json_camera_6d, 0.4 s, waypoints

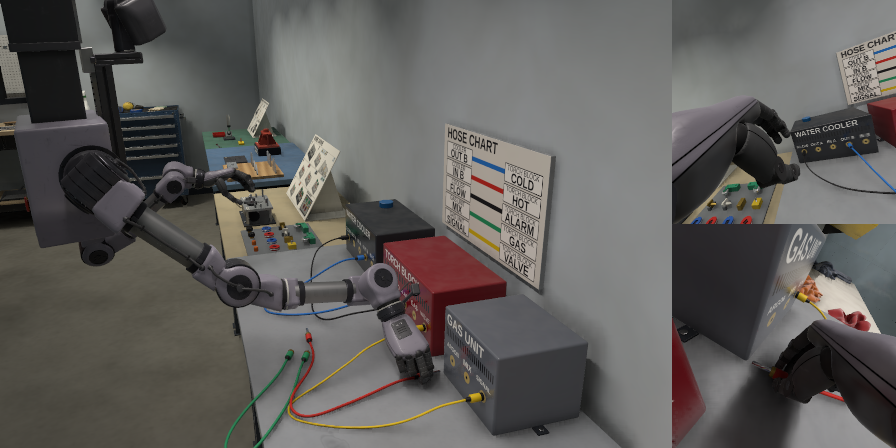R 189 330 1223, 24 90 35, 33 27 -90, 11, tips 14 34 124, 22 59 126, 5 60 124, -11 40 64, -27 37 58. L -288 -92 1756, 70 69 19, -64 72 -26, 41, tips 15 -19 124, 23 -75 125, 5 -74 125, -13 -75 122, -34 -75 109. Base. Camera 726, -3 -95 -32
{"right": {"position": [0.189, 0.330, 1.223], "rotation": [0.912, -0.333, 0.239, 0.334, 0.266, -0.904], "gripper": 0.011, "thumb": [0.014, 0.034, 0.124], "index": [0.022, 0.059, 0.126], "middle": [0.005, 0.060, 0.124], "ring": [-0.011, 0.040, 0.064], "little": [-0.027, 0.037, 0.058]}, "left": {"position": [-0.288, -0.092, 1.756], "rotation": [0.317, -0.060, -0.947, -0.639, 0.724, -0.260], "gripper": 0.041, "thumb": [0.015, -0.019, 0.124], "index": [0.023, -0.075, 0.125], "middle": [0.005, -0.074, 0.125], "ring": [-0.013, -0.075, 0.122], "little": [-0.034, -0.075, 0.109]}, "base": [0.000, 0.000, 0.000]}

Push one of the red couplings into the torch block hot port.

{"right": {"position": [0.176, 0.311, 1.213], "rotation": [0.913, -0.333, 0.237, 0.335, 0.275, -0.901], "gripper": 0.000, "thumb": [0.018, 0.051, 0.118], "index": [0.021, 0.049, 0.121], "middle": [0.005, 0.051, 0.121], "ring": [-0.011, 0.040, 0.060], "little": [-0.027, 0.037, 0.054]}, "left": {"position": [-0.289, -0.092, 1.757], "rotation": [0.317, -0.059, -0.947, -0.639, 0.724, -0.259], "gripper": 0.041, "thumb": [0.015, -0.019, 0.124], "index": [0.023, -0.074, 0.126], "middle": [0.005, -0.075, 0.126], "ring": [-0.014, -0.075, 0.122], "little": [-0.034, -0.075, 0.109]}, "base": [0.000, 0.000, 0.000]}
